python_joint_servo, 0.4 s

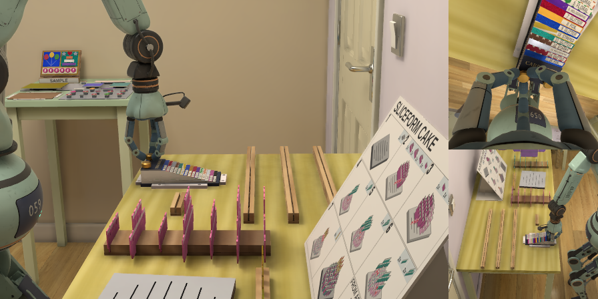R joints -22 14 135 -8 22 129, 295 126 58, 1 0 -100, -18 -98 -1, 16, tips 0 -15 145, 14 7 145, -14 9 146. Torso joints 258. Base. Camera 543 -1264 463, -5 96 -27, 100 5 -2
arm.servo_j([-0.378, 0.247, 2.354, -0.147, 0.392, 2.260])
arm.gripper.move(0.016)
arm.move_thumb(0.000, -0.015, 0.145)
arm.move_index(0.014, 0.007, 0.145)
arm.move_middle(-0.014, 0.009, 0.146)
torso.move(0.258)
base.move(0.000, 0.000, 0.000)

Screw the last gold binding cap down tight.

arm.servo_j([-0.383, 0.245, 2.354, -0.162, 0.397, 2.848])
arm.gripper.move(0.001)
arm.move_thumb(0.000, -0.009, 0.142)
arm.move_index(0.005, 0.004, 0.141)
arm.move_middle(-0.005, 0.002, 0.141)
